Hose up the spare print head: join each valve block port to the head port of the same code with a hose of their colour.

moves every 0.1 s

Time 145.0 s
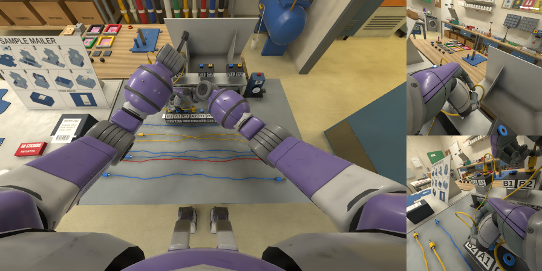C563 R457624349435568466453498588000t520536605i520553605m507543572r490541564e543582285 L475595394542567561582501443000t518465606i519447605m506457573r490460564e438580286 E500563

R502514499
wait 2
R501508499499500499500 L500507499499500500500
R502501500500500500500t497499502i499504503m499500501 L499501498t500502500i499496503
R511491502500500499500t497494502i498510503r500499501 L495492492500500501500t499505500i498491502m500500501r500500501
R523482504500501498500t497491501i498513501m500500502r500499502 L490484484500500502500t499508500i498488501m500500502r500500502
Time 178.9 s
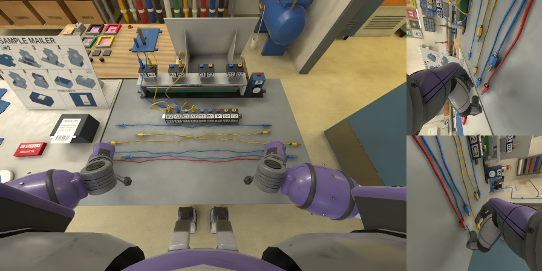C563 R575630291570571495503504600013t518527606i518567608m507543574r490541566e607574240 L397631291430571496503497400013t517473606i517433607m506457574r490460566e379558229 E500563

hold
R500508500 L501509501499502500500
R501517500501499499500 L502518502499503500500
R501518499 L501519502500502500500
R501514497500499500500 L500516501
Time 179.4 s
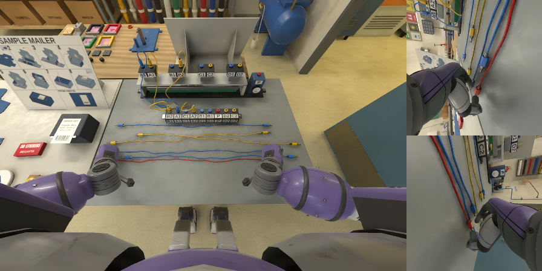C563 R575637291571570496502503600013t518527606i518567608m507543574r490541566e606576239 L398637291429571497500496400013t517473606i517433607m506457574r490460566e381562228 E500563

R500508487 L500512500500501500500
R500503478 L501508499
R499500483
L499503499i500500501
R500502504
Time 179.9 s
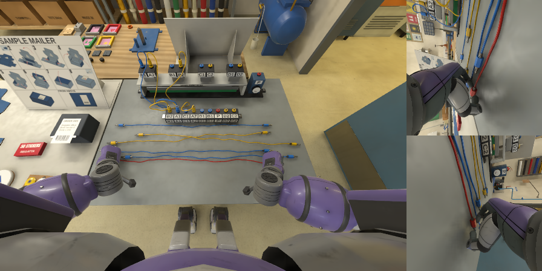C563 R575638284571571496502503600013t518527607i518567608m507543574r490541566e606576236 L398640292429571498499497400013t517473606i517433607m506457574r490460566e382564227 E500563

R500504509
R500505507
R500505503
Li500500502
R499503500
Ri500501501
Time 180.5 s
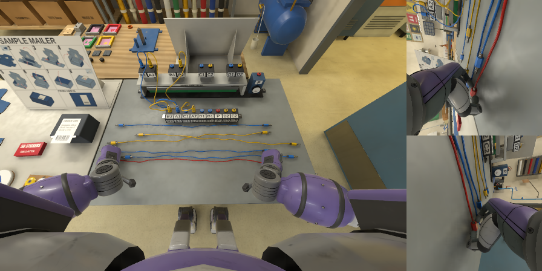C563 R575640287571570497502503600012t517527606i517566607m507543574r490541566e605576237 L398640292429571499499497400013t517473606i517433607m506457574r490460566e382564228 E500563

Rt500499500
R499502500499501500500i500502501
R498501500499504500500e497503505
R497499500500507500500i499502501
R497501500500507500500
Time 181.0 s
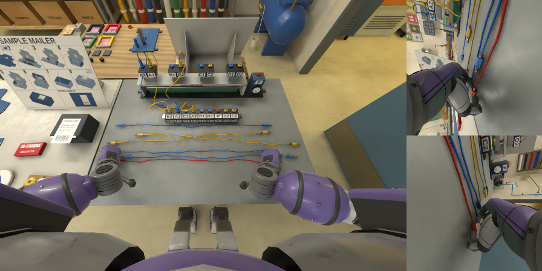C563 R574639286570571492509503600014t517526606i517567608m507543574r490541566e604578238 L398639292429571499499497400013t517473606i517434608m506457574r490460566e382564227 E500563

R498503500499506500500
R498503500499504500500 Li500499501
Ri500500501 L499504498
hold
Li500498502
Rt500503500i500498501 Lt500497500i500502501
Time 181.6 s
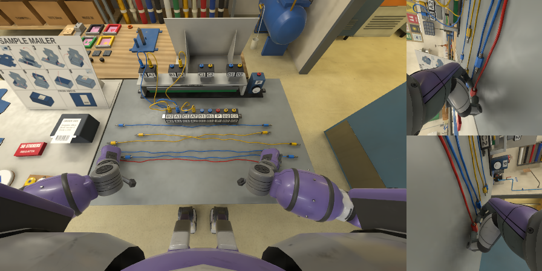C563 R574639287570571488514502599014t517526606i517567608m507543574r490541566e602580239 L398640292429571499499498400013t517473606i517433607m506457574r490460566e382564227 E500563

Rt500505500i500495500 Lt500495500i500504500
hold
Ri500495500 Li500505500
Rt500502500i500495500 Lt500498500
hold
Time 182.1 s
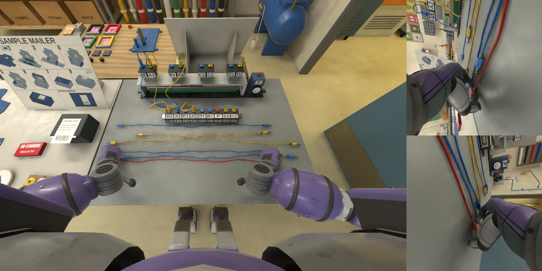C563 R574639287570571488514502599007t517532606i518564608m507543574r490541566e602580239 L398640292429571499499498400006t517468606i518436607m506457574r490460566e382564227 E500563

Rt500502500i500495500 Lt500498500i500505500
Rt500502500i500495500 Lt500498500
Rt500502500
Rt501502500i501495500 Lt500498500i500505500
Rt501502500i501495500
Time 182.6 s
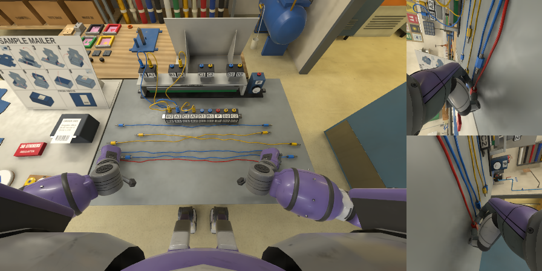C563 R574639287570571488514502599003t517534607i518561608m507543574r490541566e602580239 L398639292429571499499498400003t517466606i518438608m506457574r490460566e382564227 E500563

Rt500500499i500497499 Lt500498500
Rt501505496i502493496m500500497r500500498 Lt501500499i501503499
Rt501510494i502488494r500500497 Lt501495497i501507497m500500498r500500498
Rt501511494i502488494m500500497 Lt501490494i502512494m500500497r500500497
Rm500500497r500500497 Lt501490494m500500497
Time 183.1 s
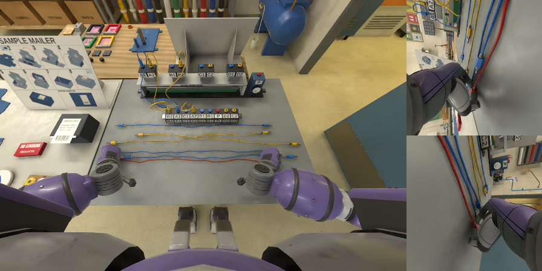C563 R574639287570571488514502599002t517534606i518561607m507543571r490541563e602580239 L398640292429571499500498400002t517465606i518438607m506457572r490460564e382564227 E500563

Rm500500497r500500497 Lm500500497r500500497
Rm500500497 Lm500500497r500500497
Rm500500497r500500497 Lm500500497
Lm500500497r500499497
Rm500500497r500501497
Rt502513493i503486493m500500497 Lt502488493i503514493m500500497r500499497
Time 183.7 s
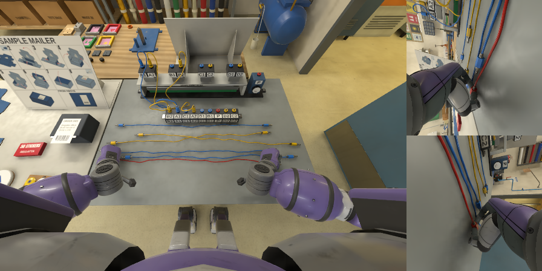C563 R574639287570571488514502599002t517535606i518561607m507543566r490541558e602580239 L398640292429571499500498400002t518465605i518438607m506457567r490459559e382564227 E500563

Rt502517490i503483490r500501498 Lt502484491i503517491m500500497
R500503497i504482490m500501498r500501499 L499504496r500499498
R498504496t502518489 L500504495t502483490i503518490m500499498
R498504496i502482489m500501499r500501499 L501505494r500499499
R500503497 Li502517490m500498499r500499499
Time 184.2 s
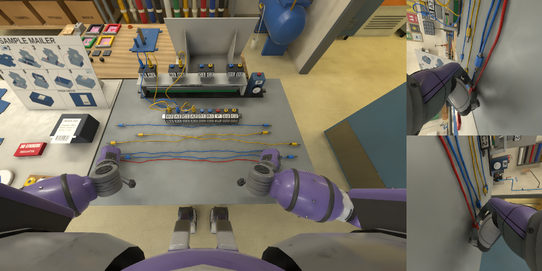C563 R574639286570571488514502599002t517535606i518560607m507544563r490542556e602580238 L398640291430571499500498400000t517463605i518440607m506456563r490458556e382564227 E500563

hold
hold
R499489499500500500500 L502489499499500500500t502486491i503516491
R500474502501501501500t502515491i503484491 L504474502499500499500t502487493i503515493
R503460508502502502500t502513493i502486493m500501499 L507460507500501497500t501489494i502513493e487474511
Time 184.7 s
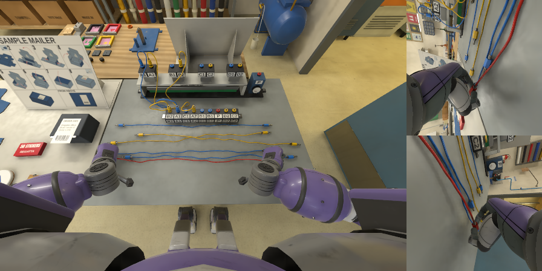C563 R574632287569572489515501599002t518535606i518559607m507544563r490543556e604578239 L399632292431572498499497400000t518462605i518440607m506455563r490457556e380560228 E500563

R506454514502502503500t501508496i501491496r500501499 L510453511499501495500t500494497i501509496m500500499
R508452526503502505500t500506497i501493497 L511452521498501495500t500496498i501506497
R510453536503502506500t500507496i501492496e511480519 L512453530498501494500t500495497i501507496
R511456541503503506500t501509495i502491495r500500501e509481522 L512456536498502493500t501493496i502508496
R511455543504503506500t500508496i501493496e506482521 L512455540498502492500t501491496i502509496m500500501
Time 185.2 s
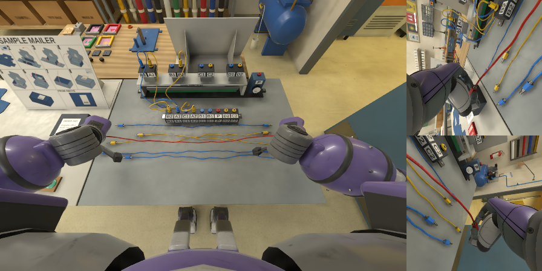C563 R578607304561579490520497598002t518535606i518559608m507545562r490544555e610568246 L406607306439579498496494400001t518464605i519441607m506455562r490457556e376550236 E500563

R510453541505504507500t500505497i501495497e504484519 L513453537498502491500t501490495i502510495
R509452538506504509500e503485518 L514452531498502490500t501489494i502511494
R505447533508506512500e502487519 L515448523497503486500
R500446528510507515500i501495498 L516447520496504482500t501488494
R494455532511507516500 L514455530496504482500
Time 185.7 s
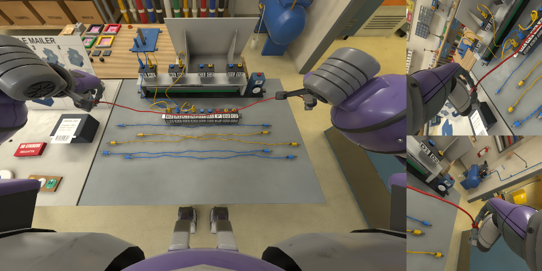C563 R580580322541591497531489594003t518535606i518559607m507545562r490544556e611561257 L414580321460592496488491401001t518463605i520441607m506455563r490457556e377549247 E500563

R491467540510507516500 L513467544496504482500
R488479551510507516500 L512479552495504482500
R488487557510507515500t501506497 L512487552496504483500
R487495558510507515500t501507497i501493497 L513495549497504482500
R486501557511508516500t501509496i501492496e474507525 L516501546497504481500
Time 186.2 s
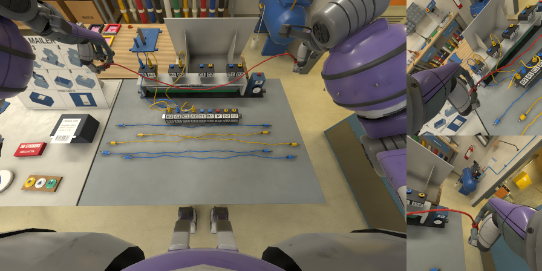C563 R574571348516598509546485588003t518535606i518559608m507545562r490544556e599565273 L422572345489599490478488403001t518463605i520441607m506455563r490457556e389556269 E500563

R489507554512508517500t501510495i502491495 L527508539496504480500
R495511549512508517500t501511494i502490494 L541512532496504480500
R502514538512508516500t501512493i502489493 L551514521496503482500
R507514527511507515500i502489494 L556514512497503484500
R509514518509506513500t501513493i502488494 L557514505497503486500
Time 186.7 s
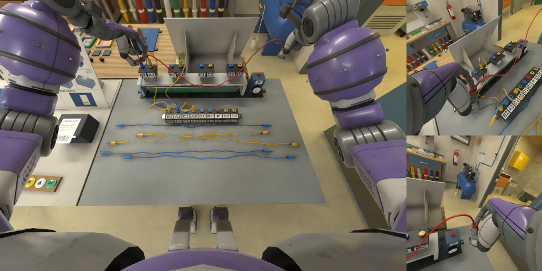C563 R571577373486595529564486576002t518535606i518559608m507545562r490544556e589570279 L449578359524595481466490406001t518463605i520441607m506455563r490457556e405562283 E500563

R511513514508506511500 L559514500497503486500
R512513511508505510500 L559513498498502487500
R513513509507505510500t501509495i502492495 L560513497498502488500
R512513509507505510500t501506497i501495497 L559516496497502489500
R510514510507504510500 L557519496497502489500
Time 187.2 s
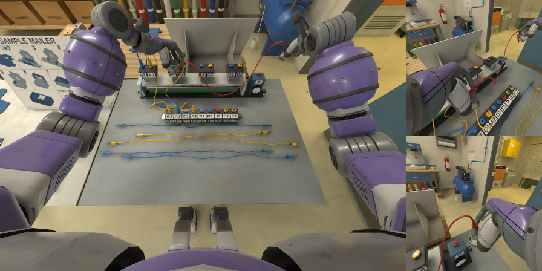C563 R577583380472586543573490568003t518534606i518558608m507545562r490544556e588575275 L482585358544586474460493409001t518463605i520441607m506455563r490457556e420572287 E500563

R508517512506504510500 L557524496498502489500
R506517513506505510500 L554527498498502489500
R503519515506505509500 L551534498498502489500t502489494i500511494
R501520517506505509500 L548538499498502489500e526513496
R498521517506504508500t500507497i501494497 L540541500498502490500e520508498
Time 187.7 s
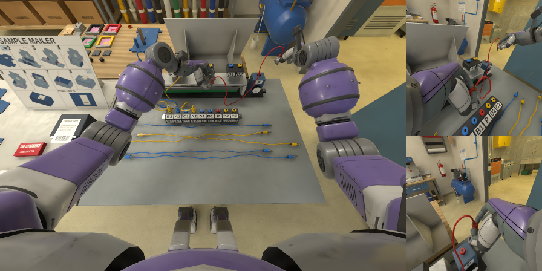C563 R579591387462576554579496561003t518534606i518559608m507545562r490544556e583579274 L508599356557576469455497411001t519463605i518441607m506455563r490457556e436580285 E500563

R495521517505504507500t500506497 L532543501498502491500
R494517515504503505500t500507497 L522537502499501494500
R494513512503502504500t501506497i501495497 L515530501500500496500
R496508506 L508517501500500498500
L502506500500500499500
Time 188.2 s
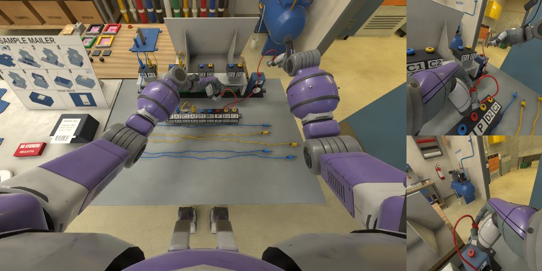C563 R576599394458568560582500557003t518534606i518559608m507545562r490544556e577581276 L520616357564568465453500412001t519463605i518441607m506455563r490457556e446582285 E500563

hold
R500500500
hold
hold
hold
R489505498499500499500e498501500 L500503489501500494500
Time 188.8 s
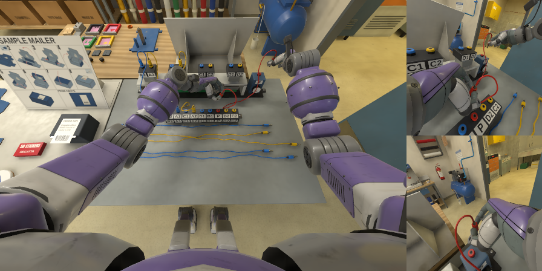C563 R576599394459569560582499557003t518534606i518559608m507545562r490544556e577581277 L520616356565567466453501412001t519463605i518441607m506455563r490457556e446583285 E500563

R479510496497500498500 L499507480502500488500
R478512496497500497500 L496511479502499487500
R483511498498500497500 L496512484501499490500
R491511499 L498512491500500494500
R496509499499500500500 L500509497
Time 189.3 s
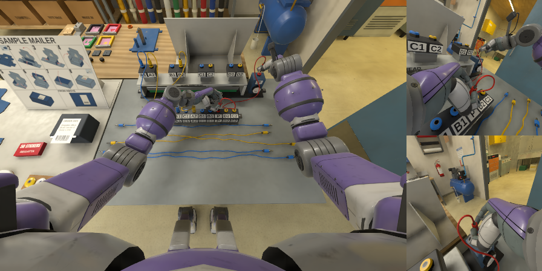C563 R567606393461572557582498557003t518534606i518559607m507545562r490544556e573583276 L519622348576556468455511411001t519463605i518441607m506455563r490457556e445590274 E500563

R499508500 L500509499500500499500
R499507500 L499507500
R500505500 L499505500
hold
R500502500
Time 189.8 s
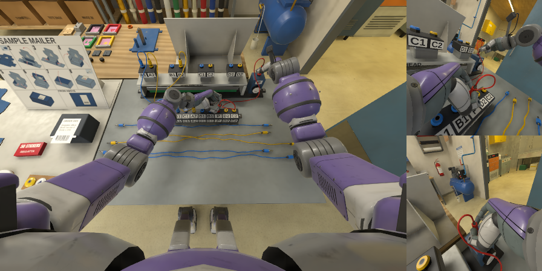C563 R567608393461572557582499557003t519534606i518559607m507545562r490544556e572584276 L519624348577555468455511411001t520463605i518441607m506455563r490457556e446591274 E500563

Rt500507497i501494498
Rt500509496i502492497
Rt500510495i502491496
Rt500511494i502490495
Rt500513494i501489494
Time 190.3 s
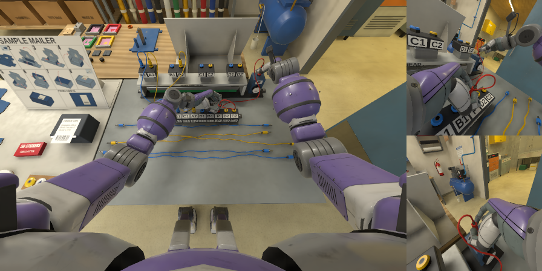C563 R567608393461572557582499557002t519535606i519558608m507545562r490544556e572584276 L519624348577556468455511411001t520463605i518441607m506455563r490457556e446591274 E500563

Rt501516491i502486491m500500501r500499500 Lt501486492i503513493
R500502500t502524485i504479486m500499501 L499502500t502478485i504520487r500500501
R499503500t503526482i506477483 L498503500t502476483i503522485
R499504500t503527481 L498503500t502475482i501522484
R498505500i506476482 L499505499r500500499
